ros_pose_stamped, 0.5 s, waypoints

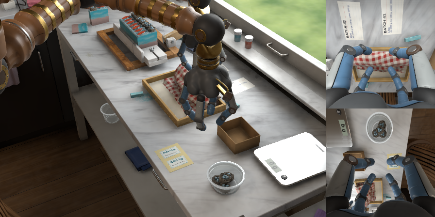R 641 -290 175, 0 -1 -100, -68 73 0, 55, tips 0 -38 178, 38 0 178, 0 37 179, -37 0 179. L 818 53 106, 4 0 -100, 71 -70 3, 75, tips 0 46 179, 47 0 179, 0 -48 179, -48 0 179. Base. Camera 133 -1141 965, 32 73 -61, 90 -43 -4
right_pose: {position: {x: 0.6408, y: -0.2900, z: 0.1753}, orientation: {x: 0.365, y: -0.931, z: 0.003, w: 0.002}}
right_gripper: {position: 0.0549}
right_thumb: {thumb_x: 0.0000, thumb_y: -0.0377, thumb_z: 0.1782}
right_index: {index_x: 0.0381, index_y: -0.0003, index_z: 0.1785}
right_middle: {middle_x: 0.0001, middle_y: 0.0369, middle_z: 0.1788}
right_ring: {ring_x: -0.0370, ring_y: -0.0001, ring_z: 0.1787}
left_pose: {position: {x: 0.8178, y: 0.0533, z: 0.1057}, orientation: {x: 0.922, y: 0.387, z: 0.021, w: 0.008}}
left_gripper: {position: 0.0751}
left_thumb: {thumb_x: 0.0000, thumb_y: 0.0465, thumb_z: 0.1788}
left_index: {index_x: 0.0475, index_y: -0.0001, index_z: 0.1790}
left_middle: {middle_x: -0.0001, middle_y: -0.0483, middle_z: 0.1792}
left_ring: {ring_x: -0.0478, ring_y: 0.0000, ring_z: 0.1791}
base: {forward: 0.0000, left: 0.0000, turn_left: 0.000}

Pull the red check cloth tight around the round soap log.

right_pose: {position: {x: 0.6694, y: -0.1767, z: 0.1535}, orientation: {x: 0.386, y: -0.923, z: -0.001, w: 0.001}}
right_gripper: {position: 0.0556}
right_thumb: {thumb_x: 0.0000, thumb_y: -0.0378, thumb_z: 0.1779}
right_index: {index_x: 0.0381, index_y: -0.0003, index_z: 0.1786}
right_middle: {middle_x: 0.0001, middle_y: 0.0374, middle_z: 0.1790}
right_ring: {ring_x: -0.0374, ring_y: 0.0000, ring_z: 0.1788}
left_pose: {position: {x: 0.7481, y: 0.0973, z: 0.1129}, orientation: {x: 0.922, y: 0.387, z: 0.007, w: 0.005}}
left_gripper: {position: 0.0571}
left_thumb: {thumb_x: 0.0000, thumb_y: 0.0394, thumb_z: 0.1778}
left_index: {index_x: 0.0383, index_y: -0.0001, index_z: 0.1778}
left_middle: {middle_x: -0.0001, middle_y: -0.0379, middle_z: 0.1781}
left_ring: {ring_x: -0.0373, ring_y: 0.0000, ring_z: 0.1780}
base: {forward: -0.0002, left: 0.0001, turn_left: 0.000}
